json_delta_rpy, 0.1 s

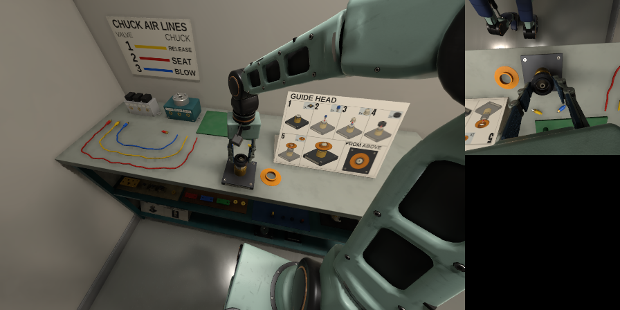R 356 259 115, 1 0 -100, -36 93 0, 53. Base. Camera -7 161 567, 61 22 -76, 34 -94 0

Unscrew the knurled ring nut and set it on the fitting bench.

{"arm": {"position": {"x": 1.8, "y": 6.8, "z": 10.4}, "rotation": {"roll": 0.1, "pitch": 0.0, "yaw": -11.4}, "grip": 0.28}}
